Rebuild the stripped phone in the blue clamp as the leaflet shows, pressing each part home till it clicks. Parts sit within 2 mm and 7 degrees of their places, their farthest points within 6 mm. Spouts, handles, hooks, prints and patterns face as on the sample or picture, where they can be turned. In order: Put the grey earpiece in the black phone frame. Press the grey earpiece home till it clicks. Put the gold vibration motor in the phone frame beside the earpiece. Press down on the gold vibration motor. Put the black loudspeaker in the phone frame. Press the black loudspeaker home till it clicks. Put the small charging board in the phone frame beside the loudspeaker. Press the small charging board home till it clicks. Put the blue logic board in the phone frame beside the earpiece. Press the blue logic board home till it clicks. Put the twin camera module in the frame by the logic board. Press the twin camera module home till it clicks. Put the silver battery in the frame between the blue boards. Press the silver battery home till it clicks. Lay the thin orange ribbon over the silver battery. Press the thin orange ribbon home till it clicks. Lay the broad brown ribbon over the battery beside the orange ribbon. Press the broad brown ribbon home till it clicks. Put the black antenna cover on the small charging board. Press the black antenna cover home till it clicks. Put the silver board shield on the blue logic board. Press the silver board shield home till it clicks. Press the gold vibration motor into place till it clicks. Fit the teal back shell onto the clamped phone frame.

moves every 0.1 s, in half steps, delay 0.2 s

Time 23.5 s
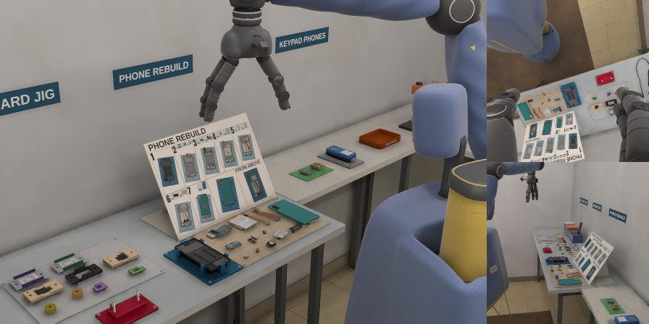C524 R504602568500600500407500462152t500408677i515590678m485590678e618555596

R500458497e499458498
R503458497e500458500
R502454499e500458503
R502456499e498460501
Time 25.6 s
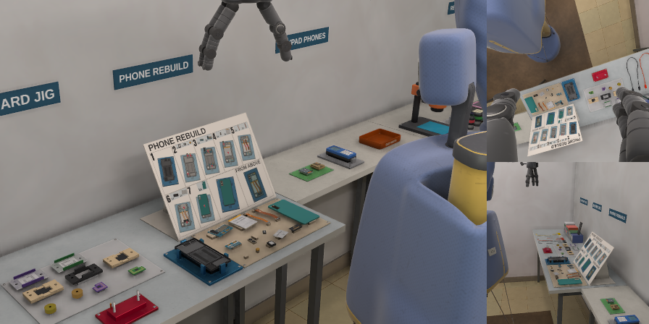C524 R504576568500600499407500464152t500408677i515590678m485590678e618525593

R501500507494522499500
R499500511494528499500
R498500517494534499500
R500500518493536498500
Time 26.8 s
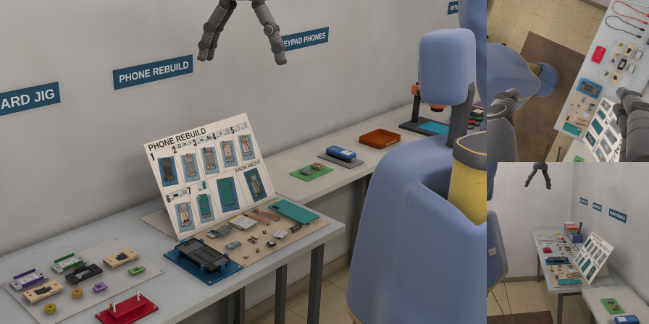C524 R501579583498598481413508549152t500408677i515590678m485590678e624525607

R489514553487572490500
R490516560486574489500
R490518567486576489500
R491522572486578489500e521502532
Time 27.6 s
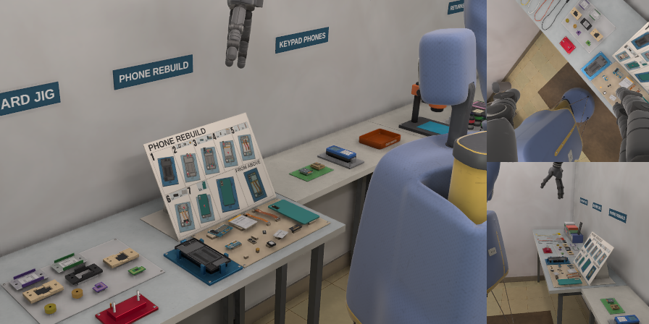C524 R496587611485593467510535593152t500408677i515590678m485590678e633525623

R505542594485584481500
R507546597484586480500
R512548596484586480500e523510535
R518552599485584479500
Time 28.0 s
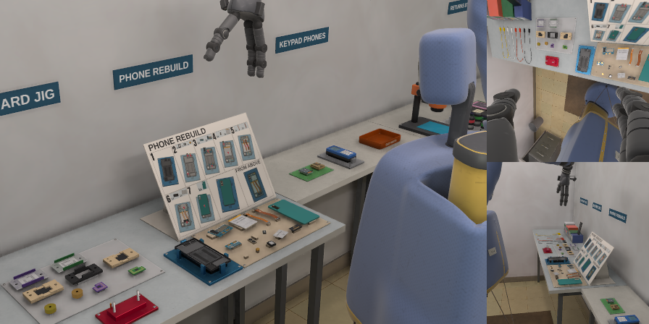C524 R497596632477591466568540561152t500408677i515590678m485590678e639527633

R525556601485586479500
R531560601486584480500
R535562600486582480500
R541566598485584479500e521512535
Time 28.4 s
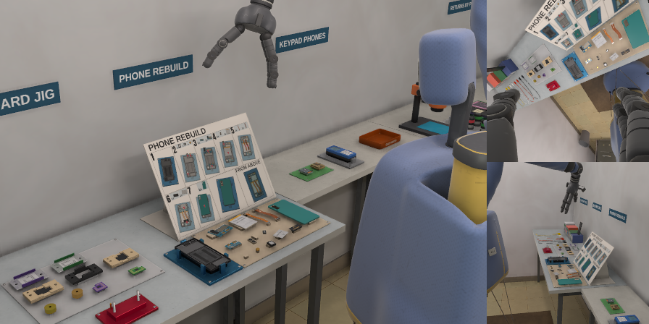C524 R501609655471591470595530500152t500408677i515590678m485590678e645530643

R547568596487582477500
R552568589488578479500
R558570587491576479500
R561568582491574479500
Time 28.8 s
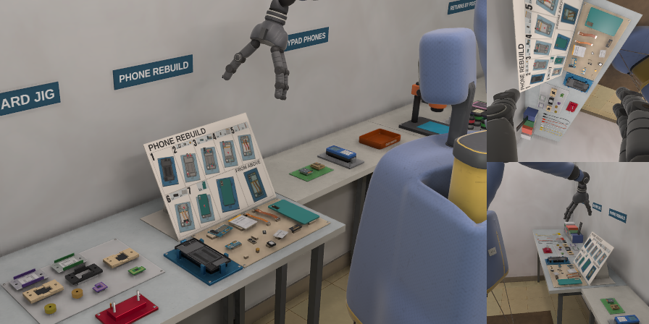C524 R513626680470593479575509434152t500408677i515590678m485590678e653534654

R566566578492572481500
R569566572494570479500
R570562564495566481500
R571562558495562481500
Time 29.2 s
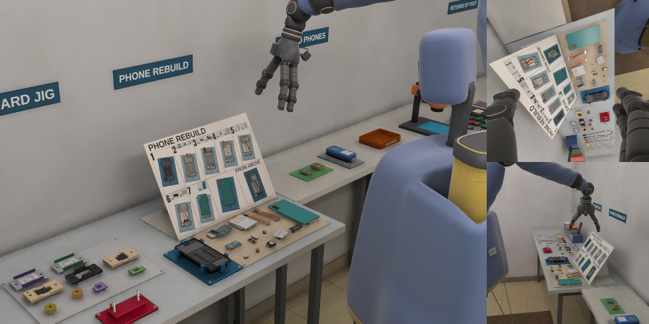C524 R526640697473595486535496407152t500408677i515590678m485590678e657537660

R573558551496560483500e511514520
R571554546499556483500e510512515
R568548540499552483500e508512519
R565544535500546484500
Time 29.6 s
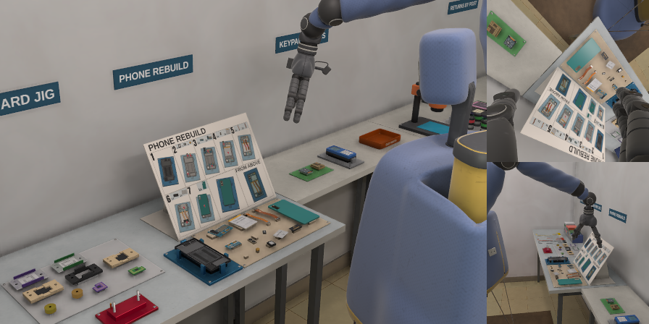C524 R542654710480598493487490401152t500408677i515590678m485590678e662541666

R562542532501542486500
R559538524500540487500
R553532521500536487500
R548526518501532489500
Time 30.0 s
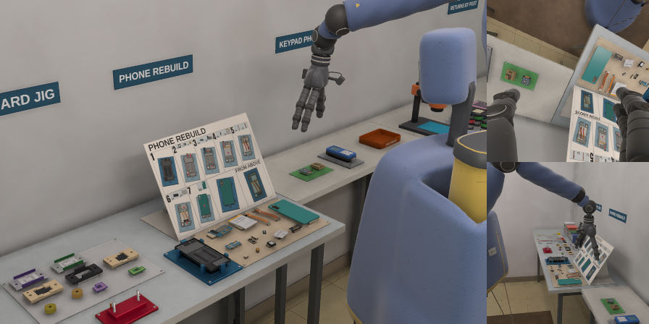C524 R557665719489599497452492413152t500408677i515590678m485590678e666543670

R543524514502528490500
R537520511502522490500
R530516509501518492500
R522512505501514494500
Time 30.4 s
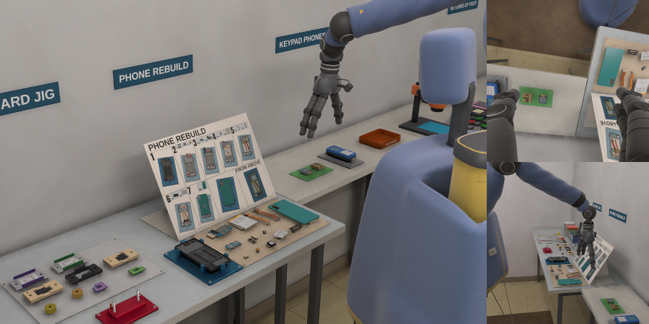C524 R569672723497600499431497428152t500408677i515590678m485590678e668546673

R515508503502510496500
R508502501
R503498497502502499500
hold
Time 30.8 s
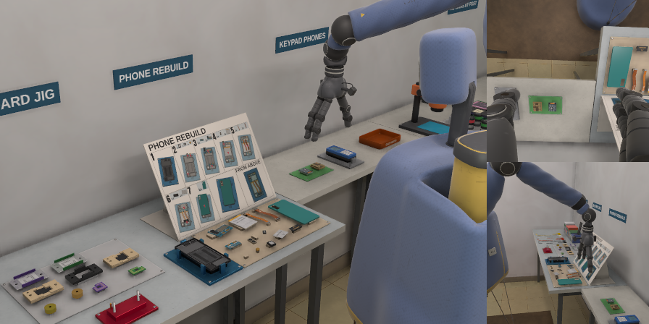C524 R573674725500600500426500433152t500408677i515590678m485590678e669547674

hold
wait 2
R497496497
R496496495
hold
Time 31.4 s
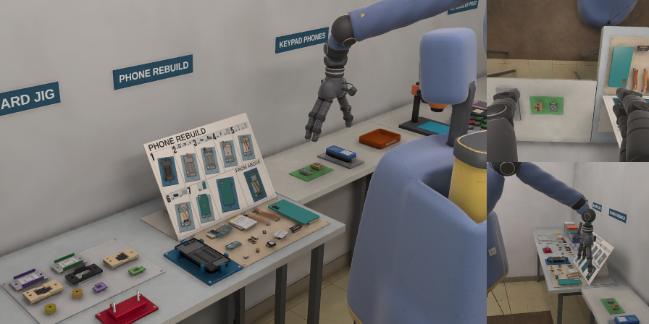C524 R573674725500600500425500434152t500408677i515590678m485590678e669546674

R499496496
hold
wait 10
R484492515t500507500i500494500m500494500e489520524
R467488532t500512500i500488500m500488500e478534539
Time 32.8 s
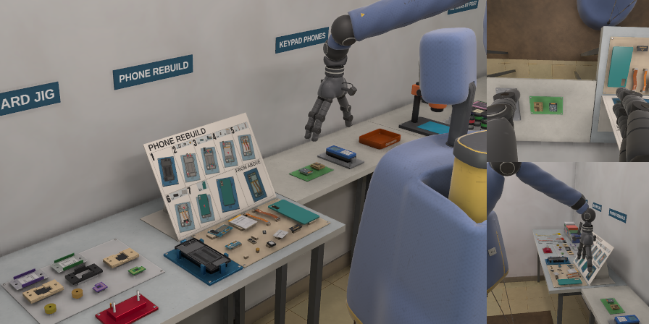C524 R573674724500600500425500434152t500408677i515590678m485590678e669546674

R462490539t500511500i500489500m500489500e470538540
R464488535t500509499i500490499m500490499e469534535
R480490519t500507499i500489499m500489499e482522522
Rt500506500i500489500m500489500
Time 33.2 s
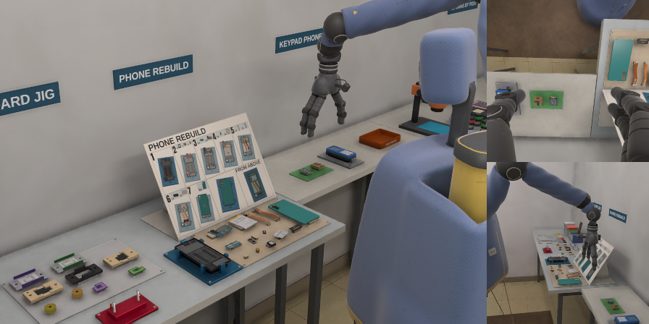C524 R568672730500600500425500433138t500419677i515579679m485579679e665552679

R500496497500500500500t500506500i500488500m500488500
Rt500507500i500487500m500487500
Rt500508500i500488500m500488500
Rt500508500i500488500m500488500
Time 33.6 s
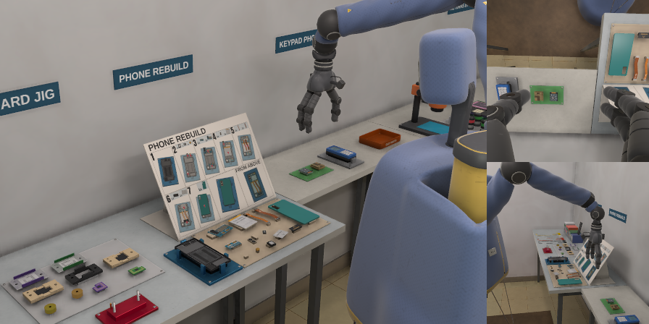C524 R565671733500600500425500434118t500427677i515567678m485567678e663554682

R499498496t500508500i500488500m500488500
Rt500509500i500488496m500488496
Rt500509500i500488491m500488491
Rt500510500i500487484m500487484 B498503500
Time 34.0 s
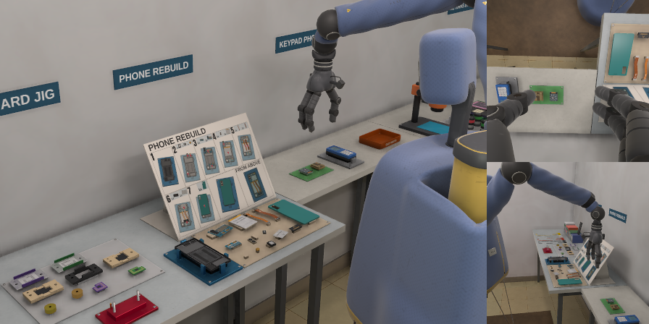C524 R565671733500600500425500434094t500436677i515552678m485552678e663554682

Rt500510500i500488486m500488486 B494509500
Rt500511495i500489491m500489491 B488516500
Rt500512489i500490496m500490496 B483524500
Rt500512485i500494499m500494499 B478532500
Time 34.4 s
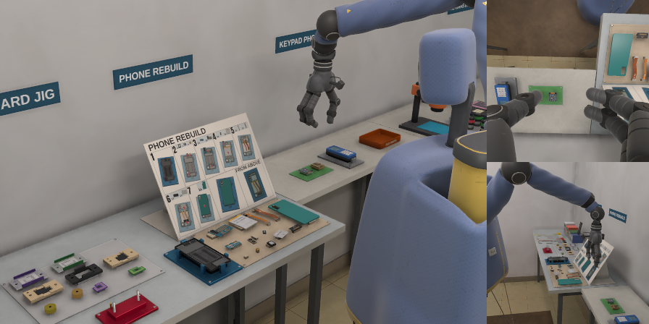C524 R564672732500600499425500434065t500447677i515535664m485535664e662554680

Rt500512486i500494499m500494499 B474538499
Rt500510492i500495500m500495500 B470543499
Rt500508496 B466549500
Rt500506499i500498500m500498500 B464552500
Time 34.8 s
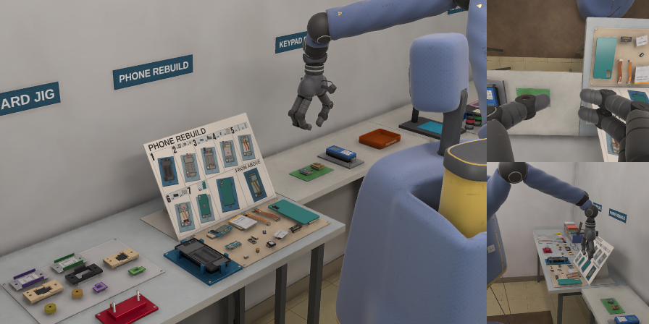C524 R555671718500600500425500434040t500463662i515526660m485526660e653554666

Rt500505500 B462555500
B461555500
Rt500504499i500498499m500498499 B461555500
Rt500503500i500499500m500499500 B462554499
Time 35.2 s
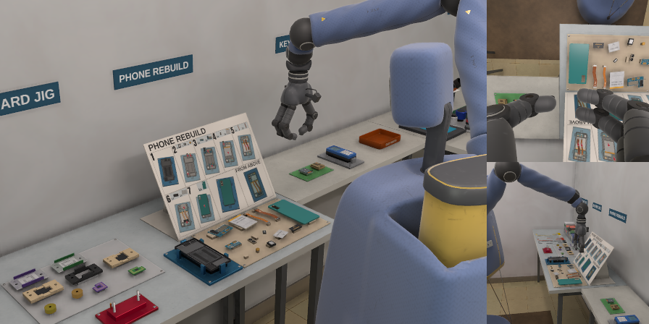C524 R541671695500600500425500434028t500472658i515523660m485523660e638554643

Rt500502499i500498499m500498499 B464552499
Rt500501501i500501501m500501501 B466550500
B469545500
B473539500
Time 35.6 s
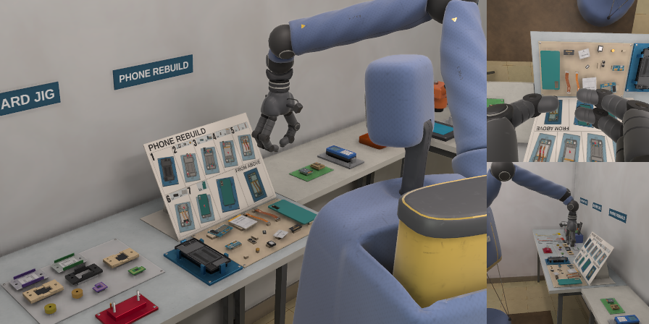C524 R524671668500600500425500434023t500476658i515521659m485521659e619554614

B478532500
B482525500
B487518500
B493510500
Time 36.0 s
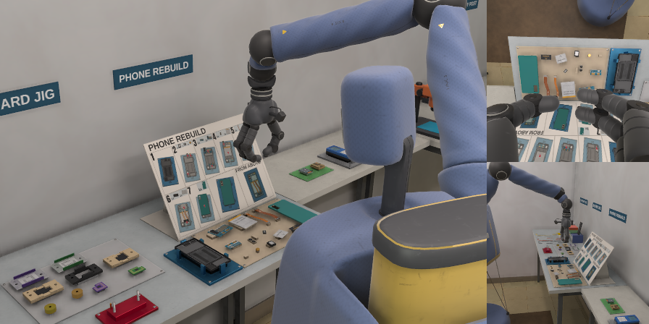C524 R514671653500600500425500434024t500476659i515522660m485522660e611554601

hold
hold
hold
hold
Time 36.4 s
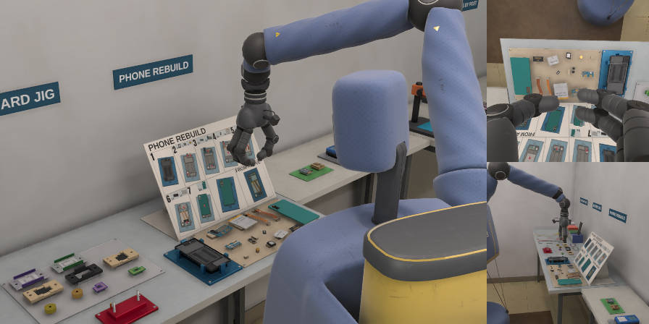C524 R510671647500600500425500434024t500476659i515522660m485522660e608554596

hold
hold
hold
hold
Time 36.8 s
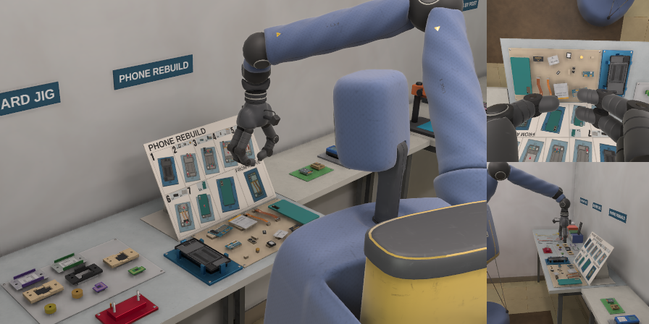C524 R511671648500600500425500434024t500476659i515522660m485522660e608554596

E494507
E473530
E444561
E418589
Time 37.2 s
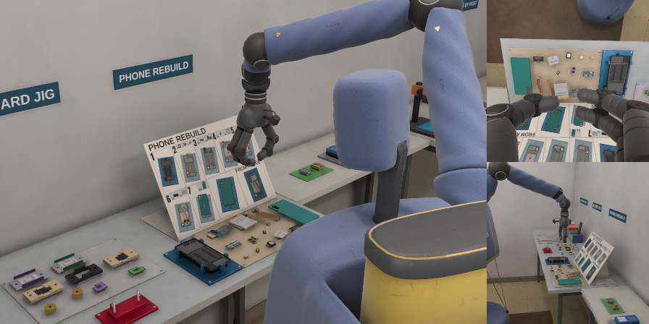C524 R511671648500600500425500434024t500476659i515522660m485522660e608554596

E408600
E417591
E443562
hold
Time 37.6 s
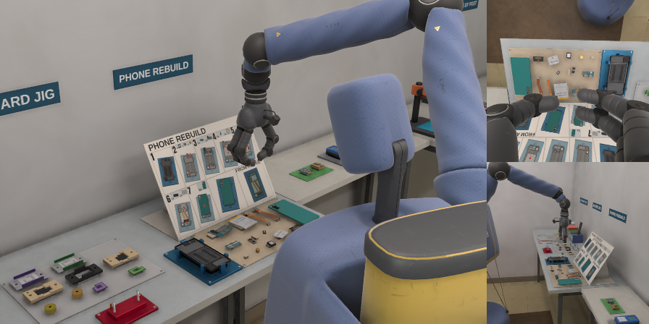C524 R511671648500600500425500434024t500476659i515522660m485522660e608554596

hold
hold
hold
hold
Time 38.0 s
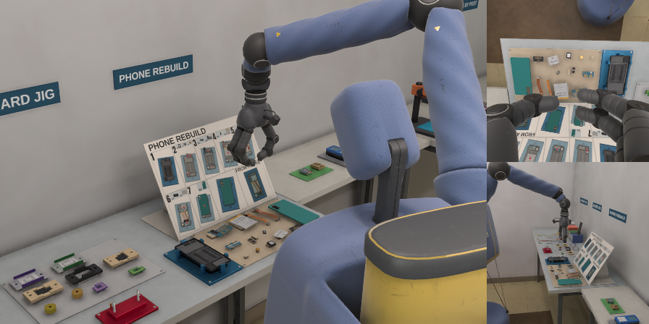C524 R511671648500600500425500434024t500476659i515522660m485522660e608554596

hold
R501508498500502500500t500503500i500497500m500497500e500514515
R503522499500506500500t500502499i500498499m500498499e507530531
R507546503498510499500t500504498i500497498m500497498e512556555
R511566505499514497500t500500499i500499499m500499499e517576570
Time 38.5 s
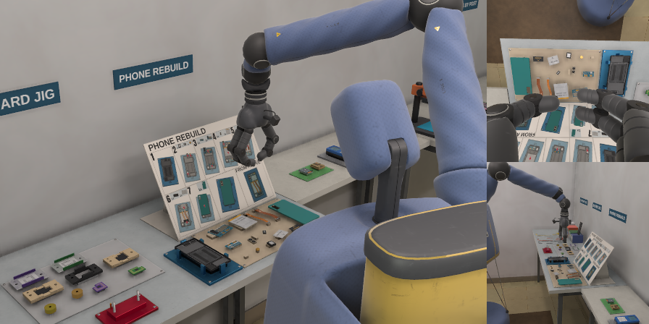C524 R511672648500600500425500434023t500476659i515522660m485522660e608555597

R514584508497516497500t500502499i500498499m500498499
R515590506496518498500t500503499i500496499m500496499
R515592506498520499500t500504498i500496499m500496499
R517592507499520497500t500499501i500501501m500501501e502560542
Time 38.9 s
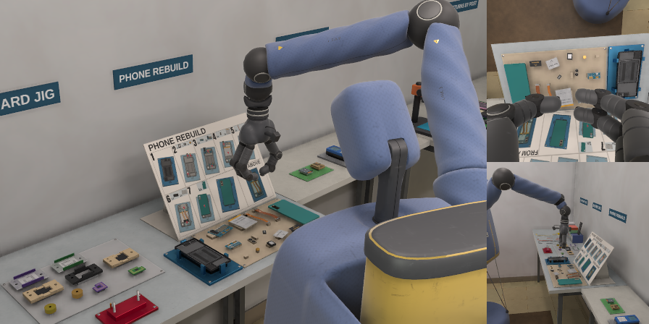C524 R513686649501600498418500442018t500479658i515520659m485520659e611568609

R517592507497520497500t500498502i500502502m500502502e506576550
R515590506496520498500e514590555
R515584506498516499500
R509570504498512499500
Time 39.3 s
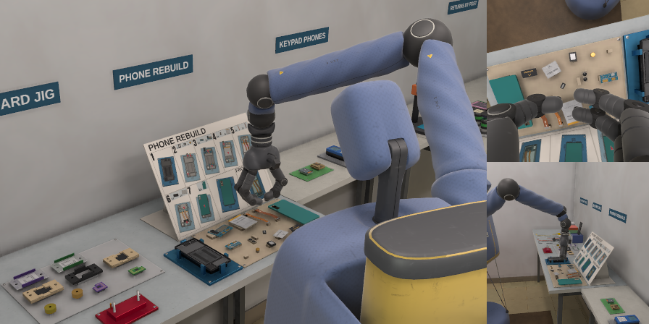C524 R517707651503600495411500455015t500480658i515518659m485518659e613582619

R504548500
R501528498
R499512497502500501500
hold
